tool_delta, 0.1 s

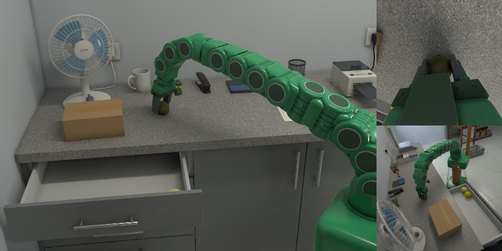R -136 777 1703, -20 96 17, 65 0 76, 53. Camera 1716, -1 45 89, 100 3 0

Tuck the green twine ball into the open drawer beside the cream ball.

R501496480500500500496
